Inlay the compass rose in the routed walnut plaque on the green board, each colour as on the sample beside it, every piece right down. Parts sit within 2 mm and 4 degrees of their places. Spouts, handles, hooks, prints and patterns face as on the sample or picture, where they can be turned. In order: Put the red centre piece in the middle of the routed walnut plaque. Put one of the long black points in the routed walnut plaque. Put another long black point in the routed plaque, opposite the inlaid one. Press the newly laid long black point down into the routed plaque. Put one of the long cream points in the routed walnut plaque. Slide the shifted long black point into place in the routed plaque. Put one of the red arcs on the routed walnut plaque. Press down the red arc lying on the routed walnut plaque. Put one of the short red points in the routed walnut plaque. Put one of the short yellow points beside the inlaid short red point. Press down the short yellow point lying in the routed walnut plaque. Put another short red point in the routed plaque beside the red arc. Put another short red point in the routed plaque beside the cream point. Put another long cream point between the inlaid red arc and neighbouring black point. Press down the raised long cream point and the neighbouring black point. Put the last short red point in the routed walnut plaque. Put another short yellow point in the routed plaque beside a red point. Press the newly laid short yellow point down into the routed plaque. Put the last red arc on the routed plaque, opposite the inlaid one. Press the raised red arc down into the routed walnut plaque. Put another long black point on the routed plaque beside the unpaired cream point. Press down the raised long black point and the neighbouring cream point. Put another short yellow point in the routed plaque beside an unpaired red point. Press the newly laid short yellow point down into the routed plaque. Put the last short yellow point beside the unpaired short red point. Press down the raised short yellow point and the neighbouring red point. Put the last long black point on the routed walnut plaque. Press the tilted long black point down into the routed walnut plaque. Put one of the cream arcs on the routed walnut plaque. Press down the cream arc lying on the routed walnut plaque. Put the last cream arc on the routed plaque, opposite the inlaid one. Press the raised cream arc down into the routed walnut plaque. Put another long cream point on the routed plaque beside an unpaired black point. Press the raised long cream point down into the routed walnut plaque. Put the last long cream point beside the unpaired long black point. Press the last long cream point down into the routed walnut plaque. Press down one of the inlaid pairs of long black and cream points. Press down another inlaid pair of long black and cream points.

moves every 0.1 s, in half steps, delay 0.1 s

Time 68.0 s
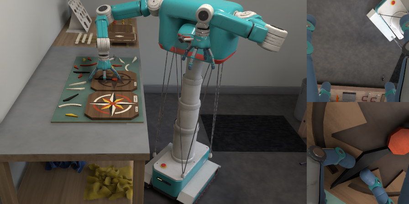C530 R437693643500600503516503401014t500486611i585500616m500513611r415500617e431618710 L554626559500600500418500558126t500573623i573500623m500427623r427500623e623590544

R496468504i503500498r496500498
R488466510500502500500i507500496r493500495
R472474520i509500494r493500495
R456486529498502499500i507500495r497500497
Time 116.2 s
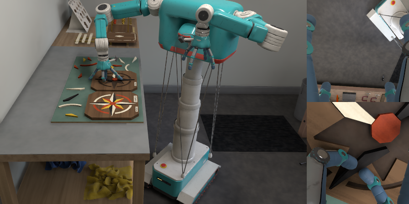C530 R438693640505600500496500400009t500489612i593500611m500511612r410500614e431615708 L554626559500600500418500558126t500573623i573500623m500427623r427500623e623590544

R500498504500492500500
R499498506500494500500
R499498506500494500500
R498498504500492500500
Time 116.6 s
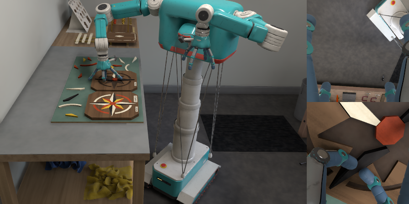C530 R438693641505600500501500400009t500490612i593500611m500512612r410500614e431615709 L554626559500600500418500558126t500573623i573500623m500427623r427500623e623590544

R498498504500492500500
R500498504500494500500
R500498504500494500500
R500498504500492500500
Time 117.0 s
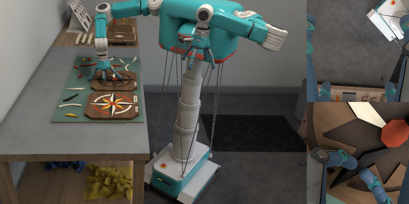C530 R437693642505600501507500400009t500490612i593500611m500512612r410500614e431615709 L554626559500600500418500558126t500573623i573500623m500427623r427500623e623590544

R500498504500492500500
R500498504500494500500
R500498504500494500500
R500498504500492500500
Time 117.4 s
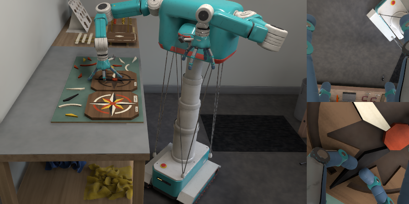C530 R437693642505600501512500401009t500490612i593500611m500512612r410500614e431614710 L554626559500600500418500558126t500573623i573500623m500427623r427500623e623590544

R500498504500492500500
R500498504500494500500
R500498504499494502500
hold
